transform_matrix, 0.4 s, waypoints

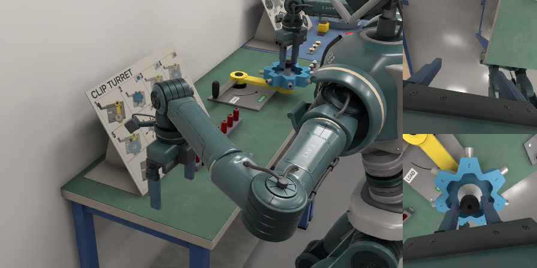R 422 -451 136, 0 -1 -100, -37 -93 0, 44. L 301 418 181, 1 0 -100, 0 -100 0, 110. Base. Camera -195 1113 798, 46 -74 -50, -85 -53 1
right matrix: 0.928 -0.372 0.004 0.422 -0.372 -0.928 -0.006 -0.451 0.006 0.004 -1.000 0.136; gripper: 0.044
left matrix: 1.000 0.001 0.008 0.301 0.001 -1.000 -0.002 0.418 0.008 0.002 -1.000 0.181; gripper: 0.110
base: 0.000 0.000 0.000

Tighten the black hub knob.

right matrix: 0.857 0.516 0.000 0.422 0.516 -0.857 -0.006 -0.451 -0.003 0.005 -1.000 0.136
